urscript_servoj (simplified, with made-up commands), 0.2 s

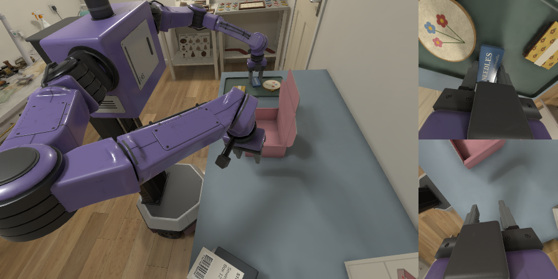R joints 106 69 66 119 -68 -76 -2, 472 -238 172, 17 20 -96, 94 -33 9, 46. L joints 65 63 95 80 -74 -84 -37, 522 422 21, 0 0 -100, -98 -19 0, 44. Torso joints 775. Base. Camera 446 -588 623, -16 66 -73, 99 13 -10
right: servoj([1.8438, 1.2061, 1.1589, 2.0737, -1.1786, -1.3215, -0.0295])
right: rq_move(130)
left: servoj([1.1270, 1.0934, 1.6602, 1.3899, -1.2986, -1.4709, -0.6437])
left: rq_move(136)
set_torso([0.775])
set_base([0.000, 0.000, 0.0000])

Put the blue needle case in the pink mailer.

right: servoj([1.8439, 1.2074, 1.1588, 2.0747, -1.1792, -1.3214, -0.0296])
left: servoj([1.1753, 1.1270, 1.6626, 1.4395, -1.2604, -1.5351, -0.6073])
left: rq_move(163)
set_base([0.000, 0.000, -0.0005])
